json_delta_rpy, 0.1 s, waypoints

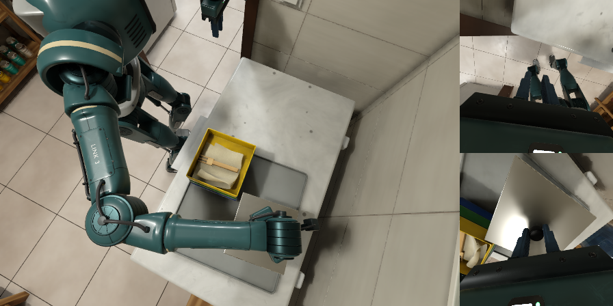R 419 -590 162, 0 0 -100, 35 -94 0, 27. L 347 56 208, 0 -1 -100, -46 -89 1, 22. Base. Camera 320 -553 779, 4 30 -95, 100 -10 2

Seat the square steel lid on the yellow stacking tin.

{"right": {"position": {"x": -36.8, "y": 59.4, "z": 28.0}, "rotation": {"roll": 0.0, "pitch": 0.1, "yaw": 0.0}, "grip": 0.00}, "left": {"position": {"x": -0.4, "y": 0.0, "z": 0.8}, "rotation": {"roll": -0.5, "pitch": 0.2, "yaw": 0.1}}}
